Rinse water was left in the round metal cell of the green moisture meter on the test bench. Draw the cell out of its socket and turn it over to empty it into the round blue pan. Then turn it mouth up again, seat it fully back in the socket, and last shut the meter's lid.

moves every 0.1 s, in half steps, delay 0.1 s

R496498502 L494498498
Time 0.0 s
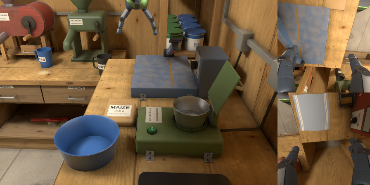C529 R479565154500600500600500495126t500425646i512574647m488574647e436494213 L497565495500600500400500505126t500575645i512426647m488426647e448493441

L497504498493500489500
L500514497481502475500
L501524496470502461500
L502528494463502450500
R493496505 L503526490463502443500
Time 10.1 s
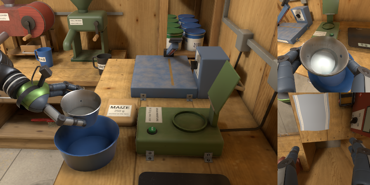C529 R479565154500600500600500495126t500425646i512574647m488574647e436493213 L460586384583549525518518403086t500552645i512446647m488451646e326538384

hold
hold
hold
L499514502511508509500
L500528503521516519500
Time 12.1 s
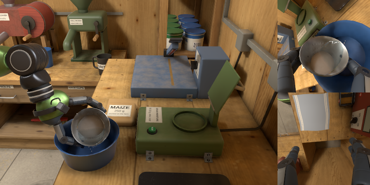C529 R479565154500600500600500495126t500425646i512574647m488574647e436493213 L465601383570569517452564440086t500553645i512446647m488451646e347549386

L504496498528530507500
L504496498528530507500
L502498497528530504500
L502498497528530504500
L500500497528530504500
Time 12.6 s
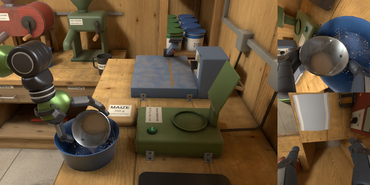C529 R479565154500600500600500495126t500425646i512574647m488574647e436493213 L466600383571569516439571465086t500553645i512446647m488451646e351550388

L501500498528530504500
L501500498529530502500
L501500498530530501500
L502498497530530498500
L500498497531530496500
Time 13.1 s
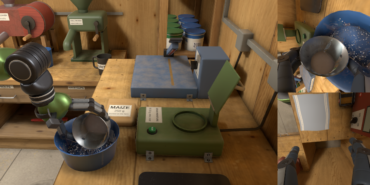C529 R479565154500600500600500495126t500425646i512574647m488574647e436493213 L467601382572568514433574490086t500553645i512446647m488451646e353551390

L498494499532530495500
L496490499535532491500
L496482499537534488500
L494472501544536483500
L493460502550538481500
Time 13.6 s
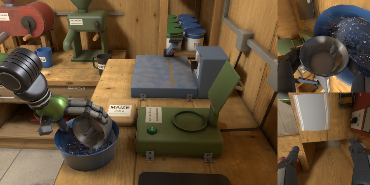C529 R479565154500600500600500495126t500425646i512574647m488574647e436493213 L467599381578562513437575522086t500552645i512446647m488451646e351550394

L492448504557538476500
L491440505562538472500
L491434505566536468500
L490432503567532463500
L492432501569528460500
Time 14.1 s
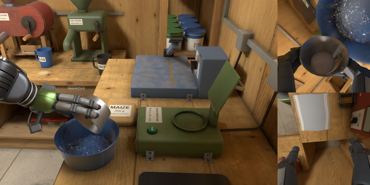C529 R479565154500600500600500495126t500425646i512574647m488574647e436493213 L466589382589544511460565565086t500552645i512446647m488451646e346547402

L492434501569524460500
L493436499569518460500
L494442498568514459500
L494448495561508461500
L494458495551504467500
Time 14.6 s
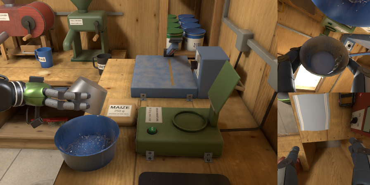C529 R479565154500600500600500495126t500425646i512574647m488574647e436493213 L465576381599514510486532594086t500552645i512446647m488451646e346545412

L495470496534502476500
hold
hold
hold
hold
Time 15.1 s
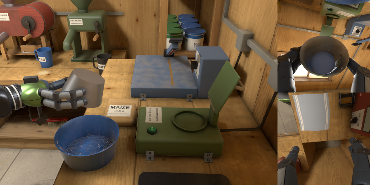C529 R479565154500600500600500495126t500425646i512574647m488574647e436493213 L465569380600496509492510599086t500552645i512446647m488451646e349545413

hold
hold
hold
hold
hold
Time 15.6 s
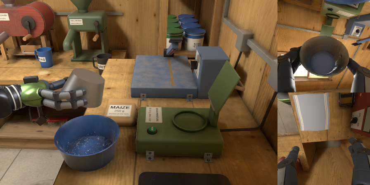C529 R479565154500600500600500495126t500425646i512574647m488574647e436493213 L465570380600496509492510599086t500552645i512446647m488451646e349545413

hold
hold
hold
hold
L498500506482500504500
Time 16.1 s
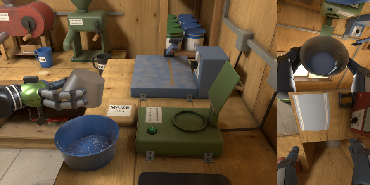C529 R479565154500600500600500495126t500425646i512574647m488574647e436493213 L465570380600496509492510599086t500552645i512446647m488451646e349545413

L500500510461500508500
L499502514440498512500
L500502516428496515500
L499504514421492514500
L499504514418488514500
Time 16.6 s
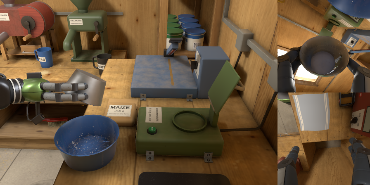C529 R479565154500600500600500495126t500425646i512574647m488574647e436493213 L465570382599505510489541591086t500552645i512446647m488451646e345544413

L497506513416486513500
L497508513416484510500
L496510512417480509500
L495510509417478509500
L494512508418476507500
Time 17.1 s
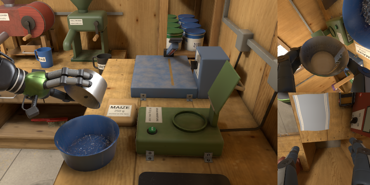C529 R479565154500600500600500495126t500425646i512574647m488574647e436493213 L465573385597519514476583551086t500552645i512446647m488451646e338542408

L493512505418472504500
L493514505419470503500
L498516503419468500500
L512520504420468498500
L529522505421466497500
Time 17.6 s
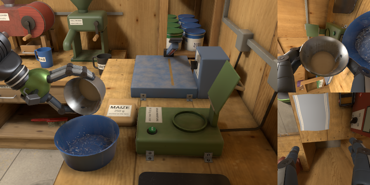C529 R479565154500600500600500495126t500425646i512574647m488574647e436493213 L464576385593530519470595493086t500552645i512446647m488451646e333542398

L552524508421466494500
L574524509422466492500
L599526514421468491500
L619522517421470491500
L638518522419474490500
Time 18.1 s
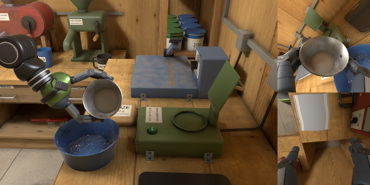C529 R479565154500600500600500495126t500425646i512574647m488574647e436493213 L477581387590538522483577438086t500552645i512446647m488451646e341547387

L651514521419476490500
L658514522417478489500
L659512520417478489500
L652512517419478490500
L640510516425480492500
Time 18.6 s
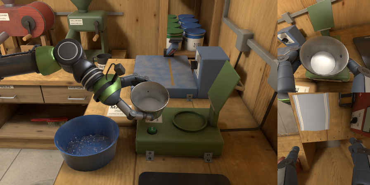C529 R479565154500600500600500495126t500425646i512574647m488574647e436493213 L505585391590541516500537407086t500552645i512446647m488451646e370554384

L625514516444486494500
L608518518467494497500
L583526514
L557530512
L531532506497500500500
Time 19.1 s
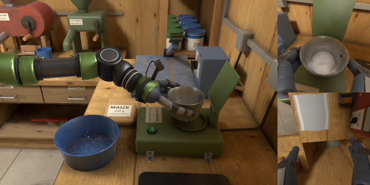C529 R479565154500600500600500495126t500425646i512574647m488574647e436494213 L532589395590542509510501400086t500552645i512446647m488451646e394553389

L513528503
L502526501
L499522502
L499520502
L499518502
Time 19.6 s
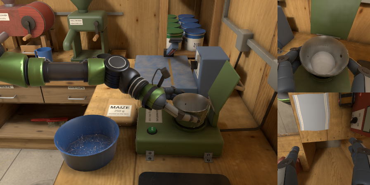C529 R479565154500600500600500495126t500425646i512574647m488574647e436494213 L535595395590542509510500400086t500552645i512446647m488451646e400552390

L499514502
L496510502t500487500i500512500m500511500
L496506502t500496500i500504500m500504500
Lt500501500i500499500m500499500
Lt500502500i500498500m500498500
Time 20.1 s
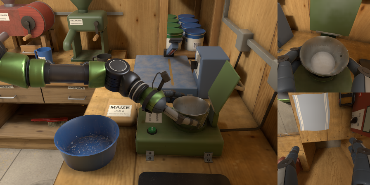C529 R479565154500600500600500495126t500425646i512574647m488574647e436493213 L535597395590542509510500400087t500553645i512446647m488451646e401552390

Lt500503500i500496500m500497500
Lt500504500i500496500m500496500
Lt500511500i500488500m500486500
L499498502i500491500
Li500495500
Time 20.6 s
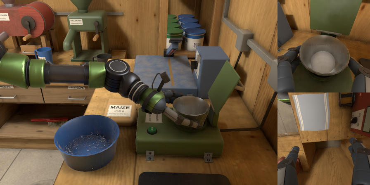C529 R479565154500600500600500495126t500425646i512574647m488574647e436493213 L535598395590542509510500400104t500561645i512437647m488442647e401552390

hold
hold
hold
hold
hold
